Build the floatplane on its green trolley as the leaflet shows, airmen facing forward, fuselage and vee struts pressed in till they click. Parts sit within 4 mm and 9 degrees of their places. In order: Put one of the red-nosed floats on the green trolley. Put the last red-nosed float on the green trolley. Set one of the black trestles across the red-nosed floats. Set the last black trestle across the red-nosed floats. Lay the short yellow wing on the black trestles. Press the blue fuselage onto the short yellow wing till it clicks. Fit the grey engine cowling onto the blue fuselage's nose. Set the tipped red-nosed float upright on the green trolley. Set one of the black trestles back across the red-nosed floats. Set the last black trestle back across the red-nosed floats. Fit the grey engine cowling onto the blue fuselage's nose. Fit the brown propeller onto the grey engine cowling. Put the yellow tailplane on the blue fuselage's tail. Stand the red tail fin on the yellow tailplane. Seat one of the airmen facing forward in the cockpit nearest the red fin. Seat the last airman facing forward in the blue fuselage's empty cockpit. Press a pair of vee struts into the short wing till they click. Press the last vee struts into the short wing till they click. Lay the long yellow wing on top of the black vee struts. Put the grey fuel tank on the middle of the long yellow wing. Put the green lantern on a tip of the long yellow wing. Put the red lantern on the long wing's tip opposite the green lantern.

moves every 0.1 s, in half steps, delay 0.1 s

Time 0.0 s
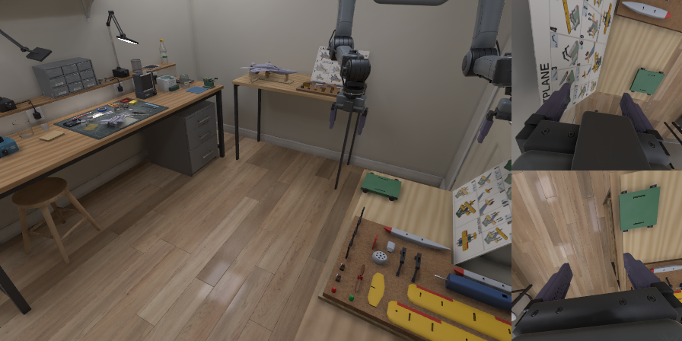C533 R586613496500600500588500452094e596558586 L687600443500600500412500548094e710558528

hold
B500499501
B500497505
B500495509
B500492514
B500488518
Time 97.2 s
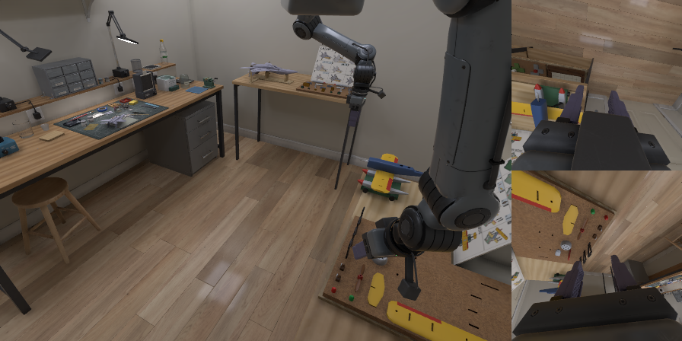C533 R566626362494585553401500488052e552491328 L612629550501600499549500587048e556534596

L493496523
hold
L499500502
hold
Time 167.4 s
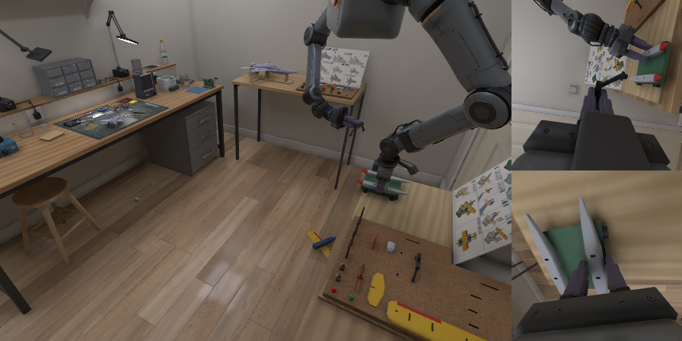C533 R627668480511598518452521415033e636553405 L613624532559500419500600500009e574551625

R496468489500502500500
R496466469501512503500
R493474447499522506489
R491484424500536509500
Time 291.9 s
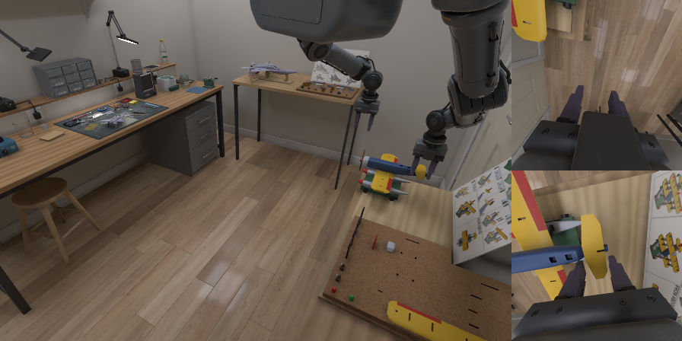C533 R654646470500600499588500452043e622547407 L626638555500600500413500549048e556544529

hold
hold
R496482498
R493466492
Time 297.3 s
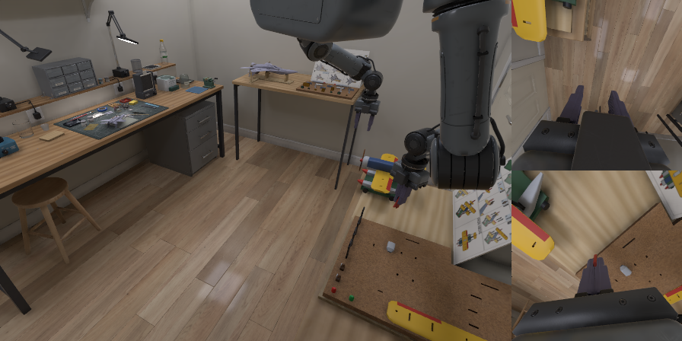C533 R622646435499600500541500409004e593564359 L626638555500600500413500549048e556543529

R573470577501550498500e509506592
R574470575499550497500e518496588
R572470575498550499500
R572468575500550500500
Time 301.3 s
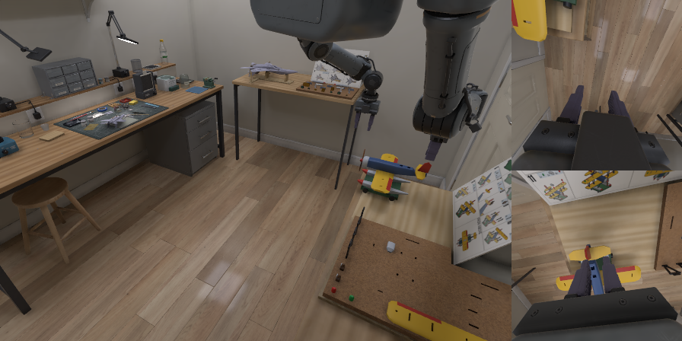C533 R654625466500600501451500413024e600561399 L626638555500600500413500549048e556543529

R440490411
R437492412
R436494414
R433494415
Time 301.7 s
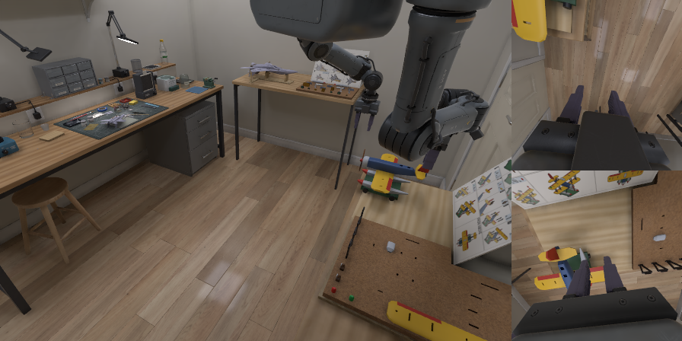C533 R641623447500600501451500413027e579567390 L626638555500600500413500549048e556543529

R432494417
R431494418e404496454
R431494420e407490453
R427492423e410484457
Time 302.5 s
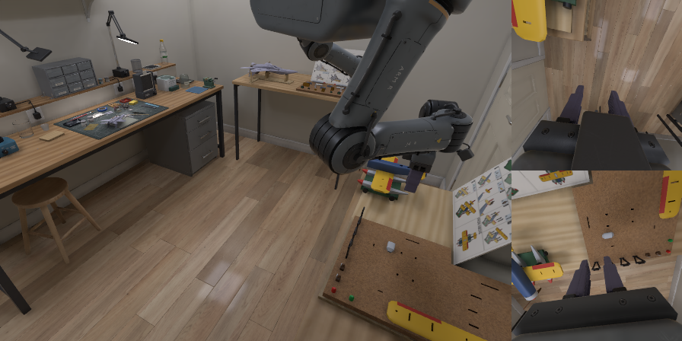C533 R611620414500600500451500413027e542561372 L626638555500600500413500549048e556543529

R415494442
R428498452
R442502464
R447506471500500500500
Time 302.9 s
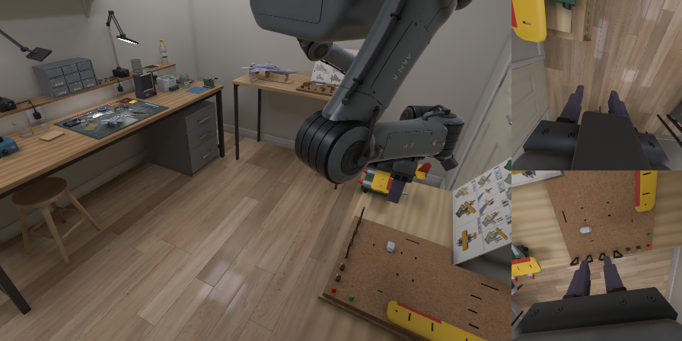C533 R594619402500600500450500413027e532552351 L626638554500600500413500549048e556543529

R450510475
R458516477
R461520480e632456408
R462520478e622454432
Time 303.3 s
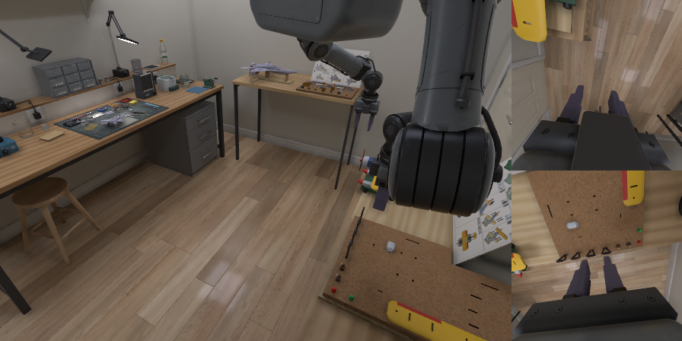C533 R583621397500600500450500413027e553543321 L626638555500600500413500549048e556543529

R460526477e613458454
R459542475e597470477
R456554471e562486493
R456568471e526506506
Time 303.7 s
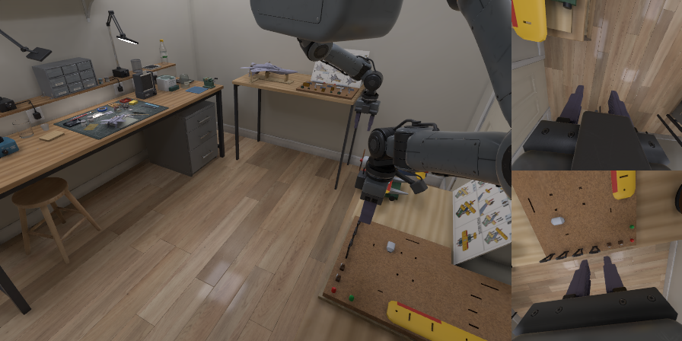C533 R573630391500600500450500413027e581534310 L626638555500600500413500549048e556543529

R461586476e500524518
R471596486e485534526
R480598490
R488588494
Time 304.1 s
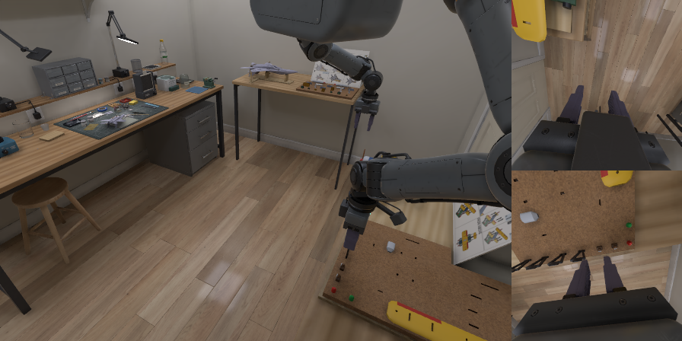C533 R566648387500600500450500413027e580539314 L626638555500600500413500549048e556544529

R495570497
R498546499
R500526500
R500512500
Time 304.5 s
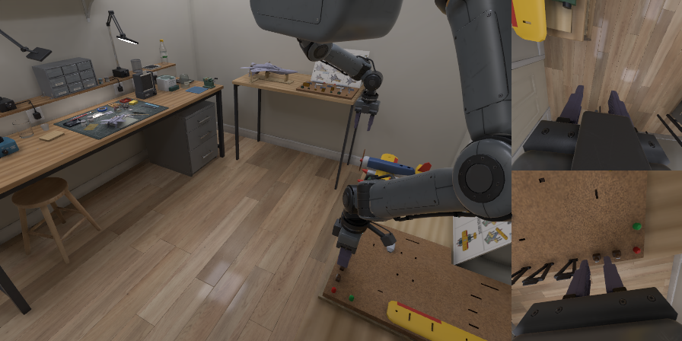C533 R565662386500600500450500413027e576545320 L626638555500600500413500549048e556544529

R500504500
hold
R500500500
hold
R500506500
R500518500
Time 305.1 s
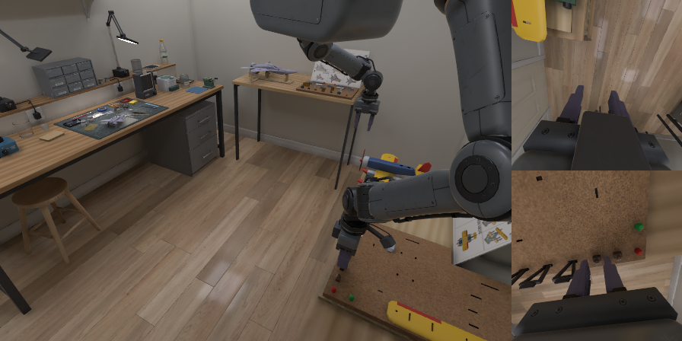C533 R565663386500600500450500413027e576547321 L626638555500600500413500549048e556544529

R500524500
R500526500
R500522500
R500514500
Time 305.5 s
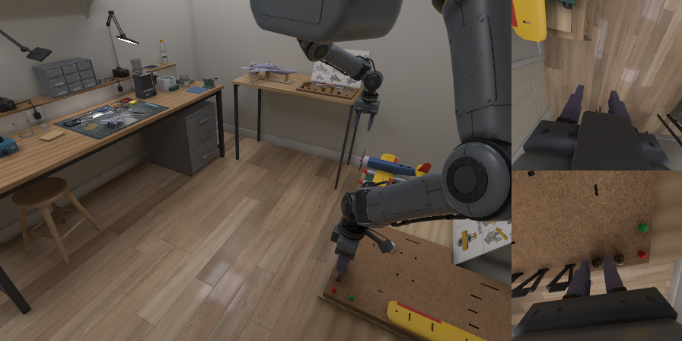C533 R565668386500600500450500413027e575548323 L626638555500600500413500549048e556544529

R500508500
hold
hold
R500498500500500500473
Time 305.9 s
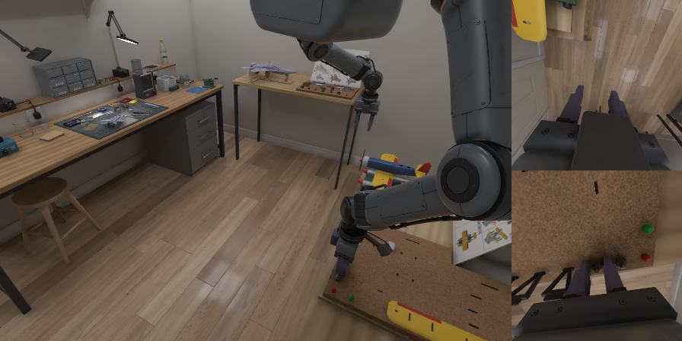C533 R565670386500600500450500413027e575549324 L626638555500600500413500549048e556544529

hold
hold
hold
hold
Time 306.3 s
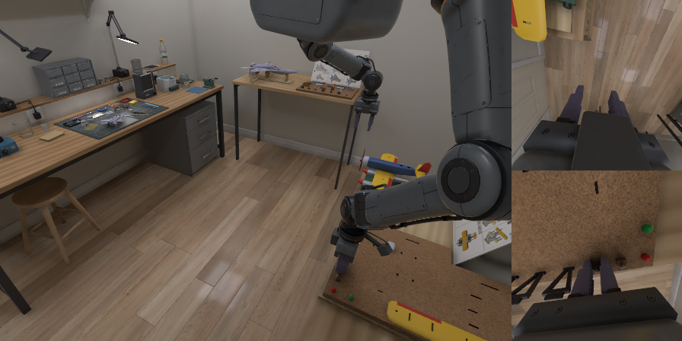C533 R565670386500600500450500413016e575549324 L626638555500600500413500549048e556544529

hold
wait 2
R500480500
R500456500
R505430503
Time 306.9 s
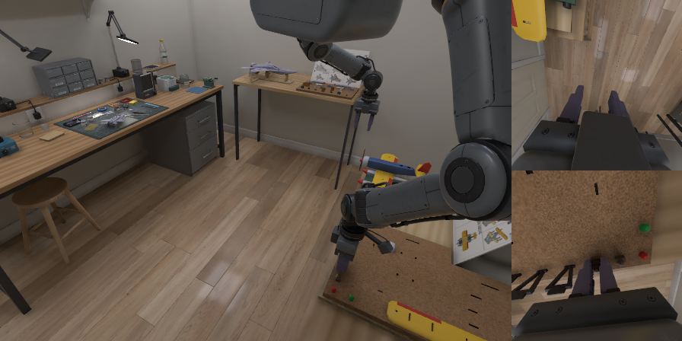C533 R565665386500600500450500413016e576547322 L626638555500600500413500549048e556544529

R512410508498500499500
R526408515497502496500
R543424526498502495500
R563462539497500492500
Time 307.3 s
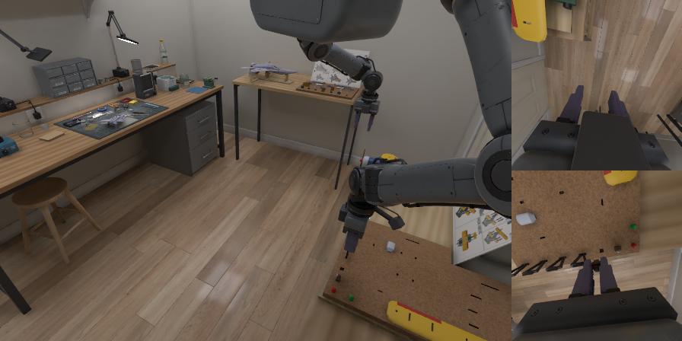C533 R569648388501600499449500414016e579542316 L626638554500600500413500549048e556544529

R580498550498500490500
R587520558499502488500
R591528559497502487500e500546554
R593526560496502489500
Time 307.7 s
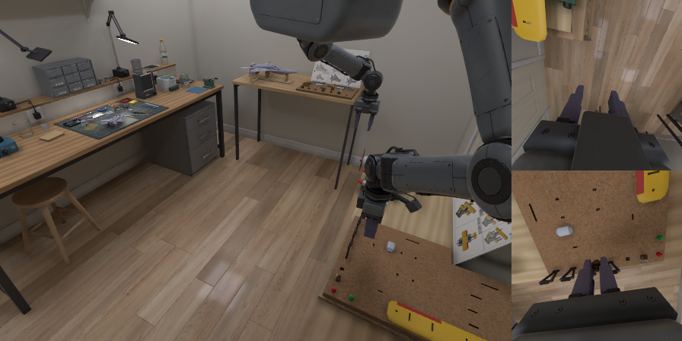C533 R587648399509600498449503414016e582546321 L626638555500600500413500549048e556544529

R590520561497502492500
R592514562497504492500
R591510564499504493500
R589504567498504495500
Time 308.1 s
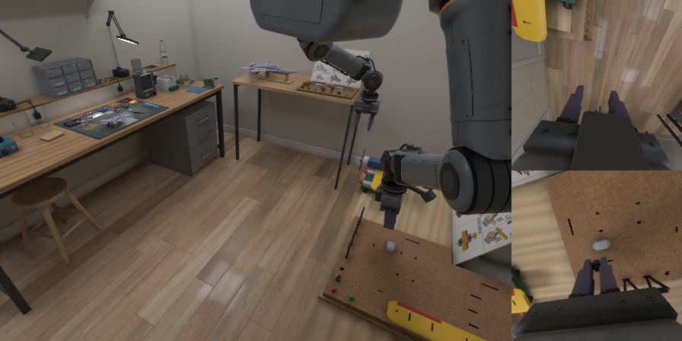C533 R610653415516599495447504415016e584558339 L626638555500600500413500549048e556543529

R586500568497504496500
R582494573498504499500
R580488576
R574482580501502503500
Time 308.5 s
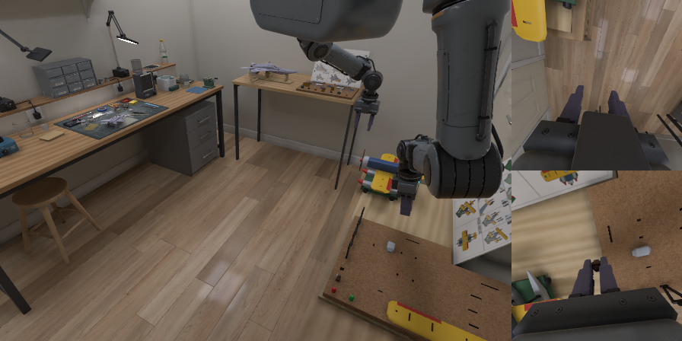C533 R628652431517598493445504417016e588564357 L626638555500600500413500549048e556544529

R569476582501502503500
R560470586502502505500
R553464590503500508500
R541458592503496508500
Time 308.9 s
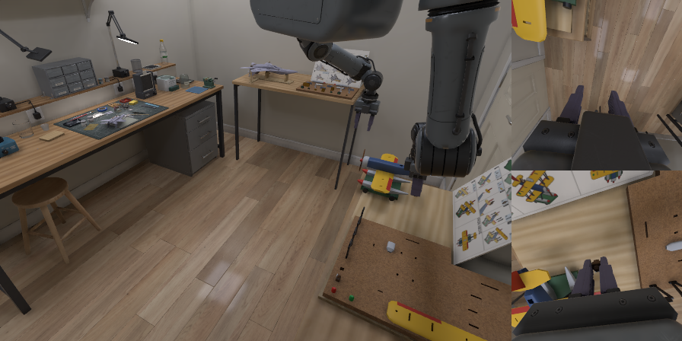C533 R641646448513599494444502417016e592566372 L626638555500600500413500549048e556544529

R531454594504494511500
R522450594505494512500
R516450593505492512500
R510464579504492509500
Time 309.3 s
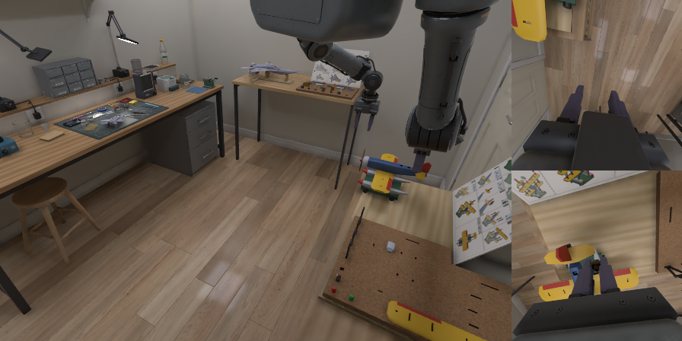C533 R648635471504600498448500414016e599561399 L626638555500600500413500549048e556543529

R505482561503494508500
R503514538502496505500
R501538521
R501538507502500501500e505492512
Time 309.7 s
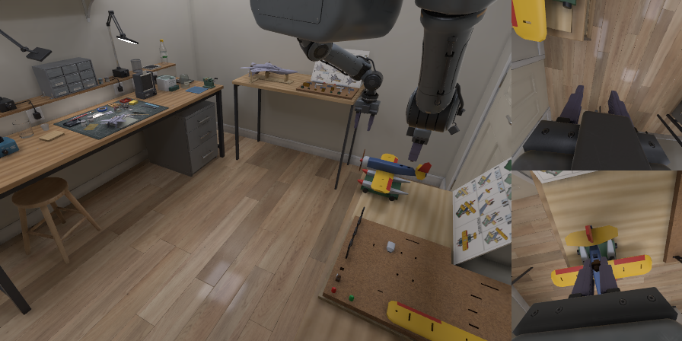C533 R649635481500600499451499413016e602557407 L626638555500600500413500549048e556543529

R502524501
R500510500
hold
hold
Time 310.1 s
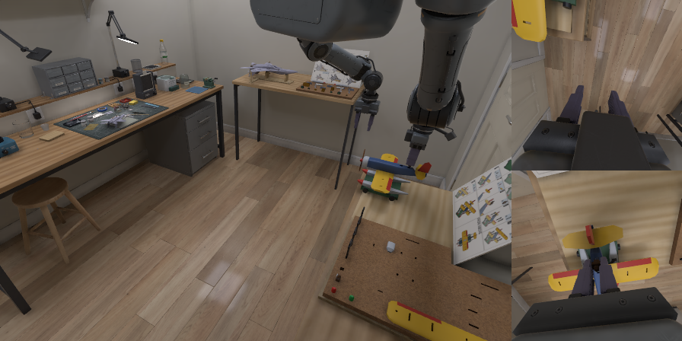C533 R649640481499600500451500413016e603556409 L626638555500600500413500549048e556543529

R500504500
R500508500
R500510500
R500510500
R500512500
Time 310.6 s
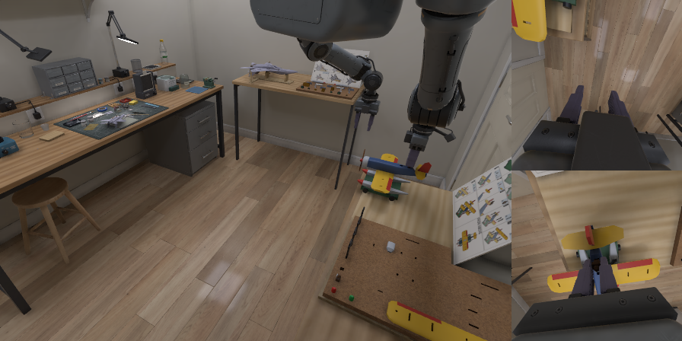C533 R649641481499600500451500413016e604556410 L626638555500600500413500549048e556543529

R500512500
R500508500
hold
hold
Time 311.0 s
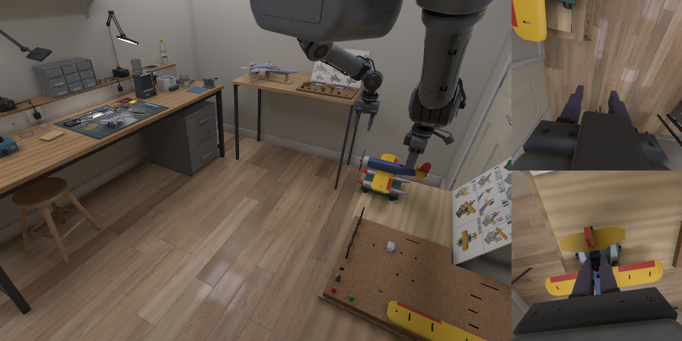C533 R649643481499600500451500413016e605555411 L626638555500600500413500549048e556543529

R498500499500500500511
hold
R500500500
hold
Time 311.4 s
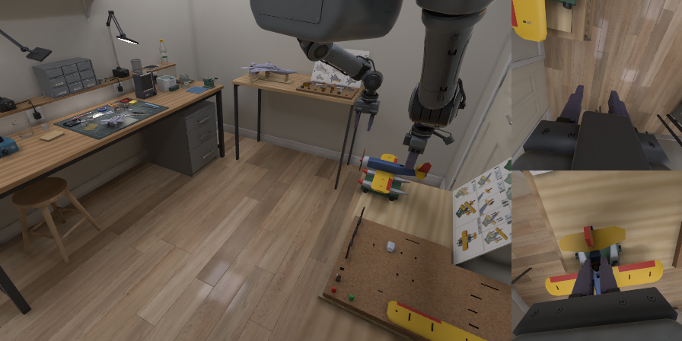C533 R649643481499600500451500413016e604555410 L626638555500600500413500549048e556543529

hold
hold
R500480500
R498462499500498500500
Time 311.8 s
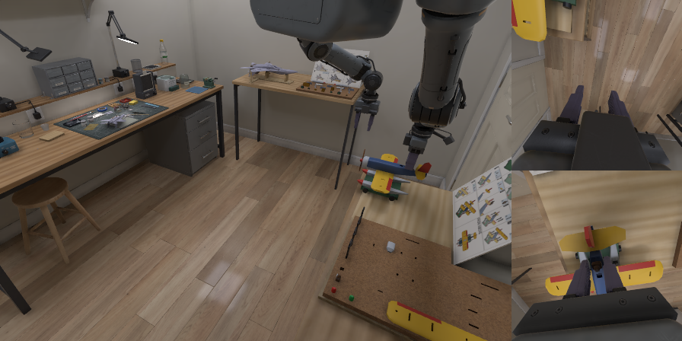C533 R649643481499600500451500413027e604555410 L626638555500600500413500549048e556543529

R494454490500492500500
R483454480500484500500
R466470461500468500500
R453488443500452500500
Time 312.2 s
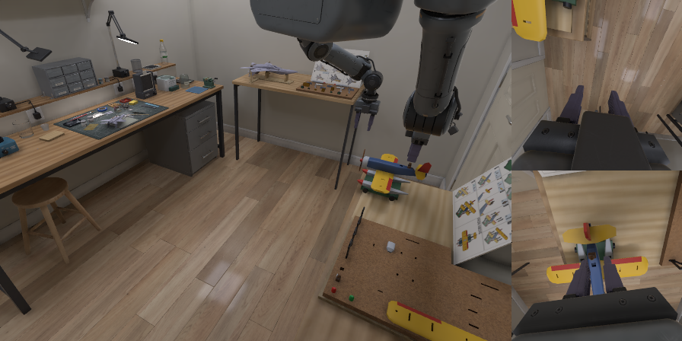C533 R645632477500600500464500407027e598560403 L626638555500600500413500549048e556543529

R443502431500442500500
R440510427500438500500
R439514426499438502500
R438512428499438502500
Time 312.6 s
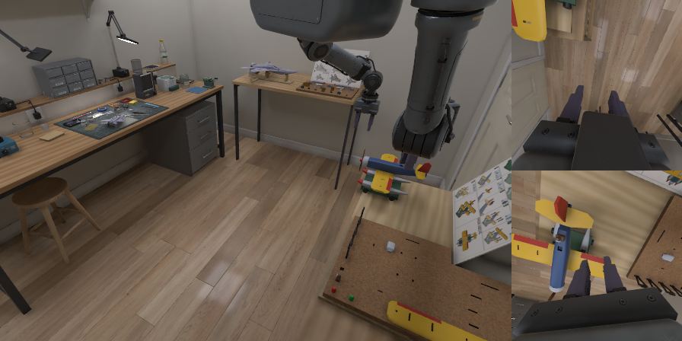C533 R632633461500600500509500400027e587566388 L626638555500600500413500549048e556543529

R439512429500438500500
R440512427500440500500
R440512427499440502500
R439512429499438502500e473498430
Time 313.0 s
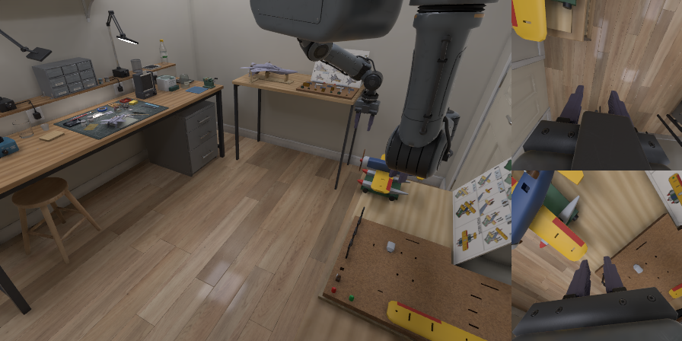C533 R620636447500600501549500413027e581568377 L626638555500600500413500549048e556543529

R439512429500438500500e486492421
R439512429500440500500e508484414
R442512428500440500500
R441512430500438500500
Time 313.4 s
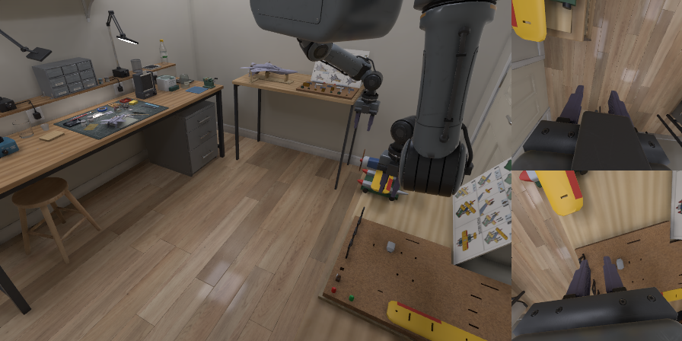C533 R606638431500600500584500445027e579566359 L626638555500600500413500549048e556544529

R439512429499438502500
R439512429499440502500e554452420
R439512429500440500500e555448427
R439512426500438500500e558444438
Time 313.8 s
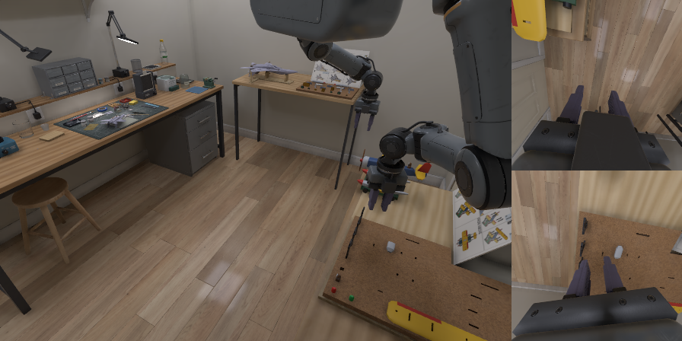C533 R593640415500600500599500490027e591556339 L626638555500600500413500549048e556543529

R440510427501438503500
R441510430501440503500
R445512436500446500500
R450510443500452500500
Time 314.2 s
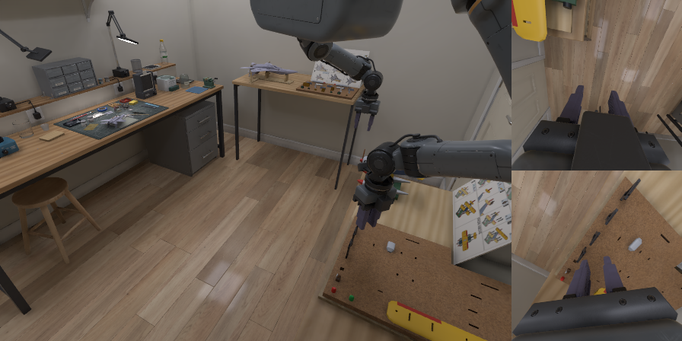C533 R579643399500600500593500536027e604545327 L626638555500600500413500549048e556543529

R455510451502456501500e548478506
R461514458502462501500e570486535
R467516463500468500500e572494557
R467518463499468502500e564500568
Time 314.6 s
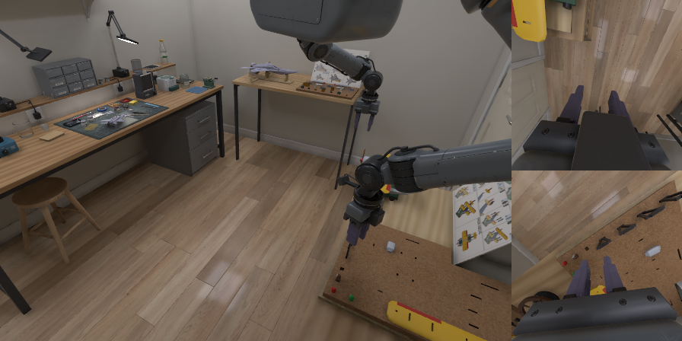C533 R570646389500600501578500563027e615540329 L626638555500600500413500549048e556544529

R464526457499466502500e554508579
R461546449497462501500e538524598
R462558452497464501500e517534596
R475558469500476500500
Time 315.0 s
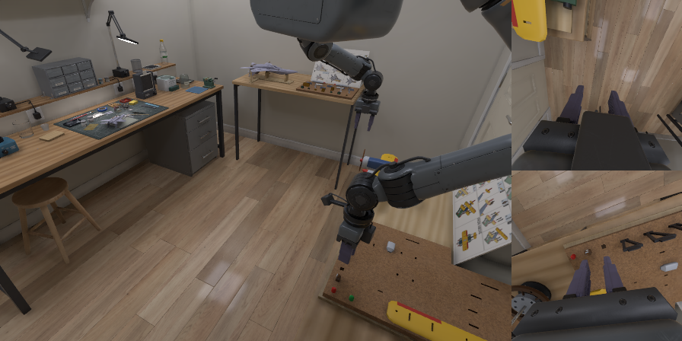C533 R563654380500600500558500581027e627542347 L626638555500600500413500549048e556543529

R487548482500488500500
R494530490499494502500
R497514496
R500506500
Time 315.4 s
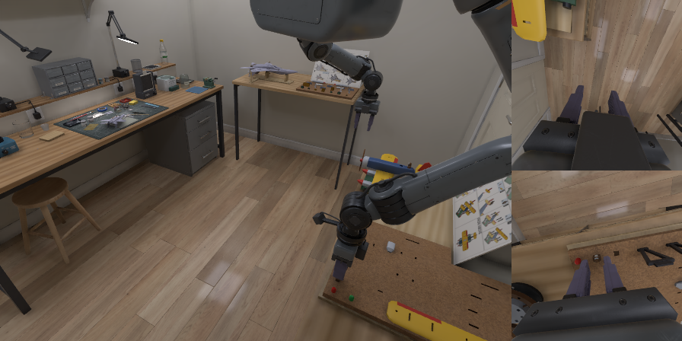C533 R560663377500600500550500586027e625547356 L626638555500600500413500549048e556544529

hold
hold
hold
R500510500
R500522500
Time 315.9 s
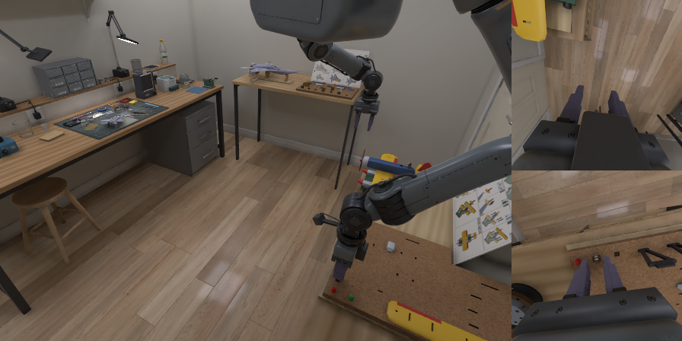C533 R560663377499600500550500586027e625548356 L626638555500600500413500549048e556544529

R500526500
R500524500
R499518502
R500512500
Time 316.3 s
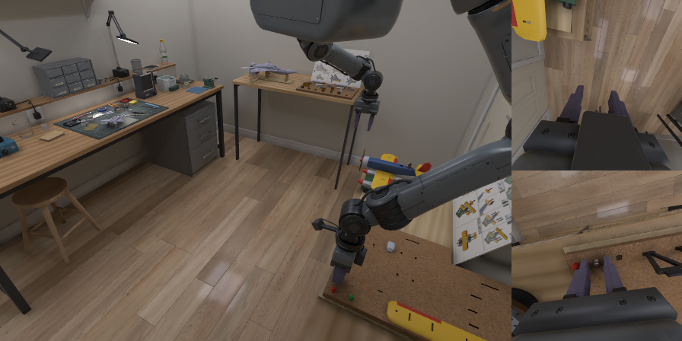C533 R560668377499600500550501586027e622550358 L626638555500600500413500549048e556544529

R501506498
hold
hold
R500500500500500500473
R500500500
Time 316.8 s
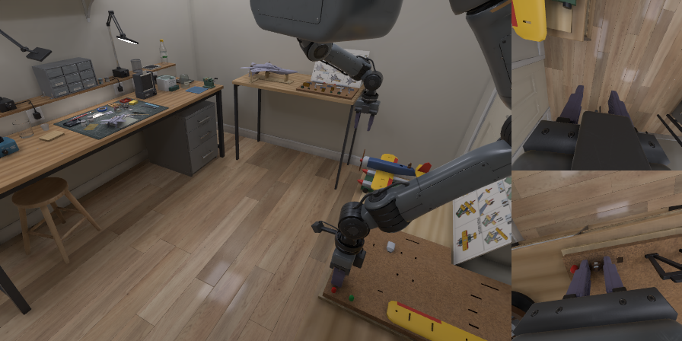C533 R560670377499600500550501586027e622551358 L626638555500600500413500549048e556544529

hold
hold
hold
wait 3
R500480500
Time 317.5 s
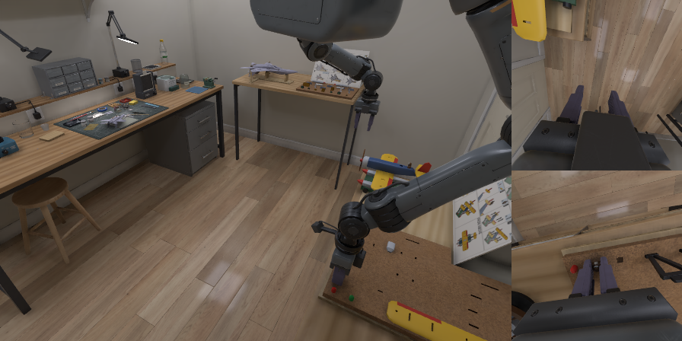C533 R560670377499600500550501586016e622551358 L626638555500600500413500549048e556544529

R501456503500504500500
R507432508500516500500
R515418519501530498500
R522426527499546497500
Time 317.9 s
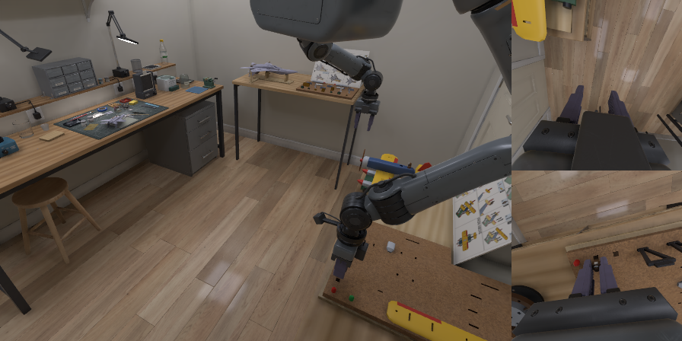C533 R561661377499600500555501583016e626547355 L626638555500600500413500549048e556544529

R527442536498558499500
R529456539500564500500
R530468538500564500500
R530478538500564500500
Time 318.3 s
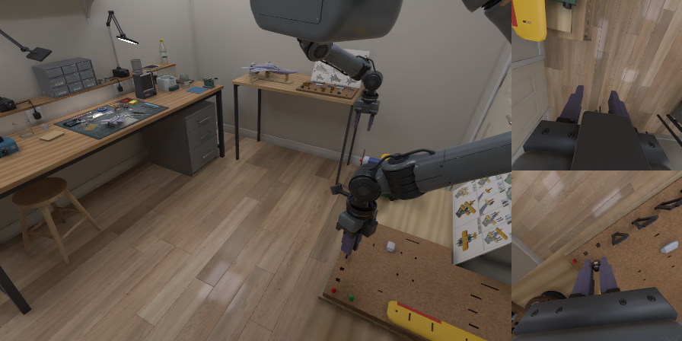C533 R567646386500600499587500549016e626539341 L626638555500600500413500549048e556544529

R529482539500564500500
R529486539500564500500
R529488539501564498500
R530488538501564498500
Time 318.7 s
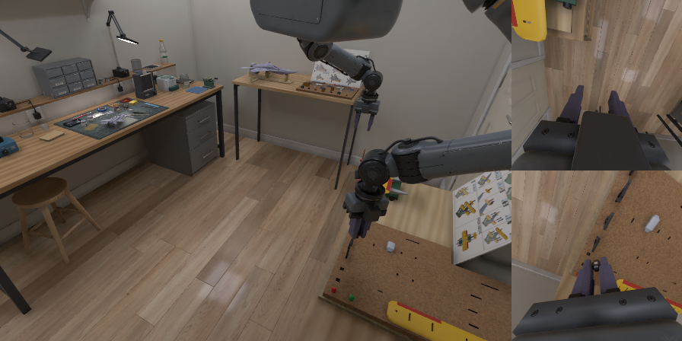C533 R573643393499600500600501508016e622539336 L626638555500600500413500549048e556544529

R530486538500564500500
R529486539500566500500
R529488539500566500500
R528488539500564500500
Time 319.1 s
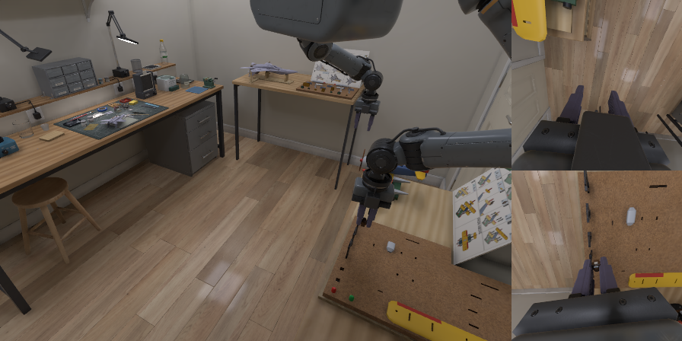C533 R580640402500600500591500459016e616543334 L626638555500600500413500549048e556544529

R529488539500564500500
R529488539500564500500e457532514
R530490538498564499500
R528492537498564499500
